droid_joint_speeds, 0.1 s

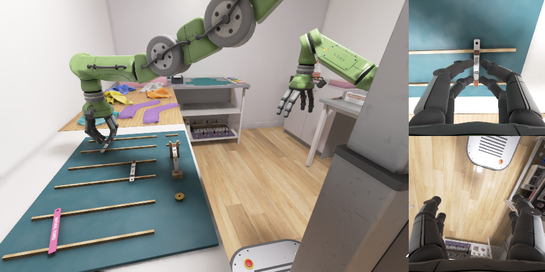R joints -26 -44 71 89 113 156 33, 333 -70 136, 0 0 -100, -28 96 0, 126, tips 18 -74 147, 18 74 147, -18 74 147, -18 -74 147. L joints 60 43 10 35 146 107 -6, 370 694 47, 0 -1 -100, 3 100 -1, 10, tips 18 13 146, 18 -13 147, -18 -13 147, -18 13 147. Torso joints 756. Base. Camera -317 451 370, 88 -18 -44, -19 -98 2

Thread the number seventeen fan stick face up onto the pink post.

[-0.01, 0.01, 0.00, -0.01, 0.00, 0.00, 0.00, 0.00, 0.000, 0.000, 0.000, 0.000, 0.000, 0.000, 0.000, 0.000, 0.000, 0.000, 0.000, 0.000, 0.00, 0.08, -0.10, -0.07, 0.06, -0.12, 0.06, 0.92, 0.000, 0.000, 0.000, 0.000, 0.000, 0.000, 0.000, 0.000, 0.000, 0.000, 0.000, 0.000, 0.000, 0.000, 0.000, 0.00]
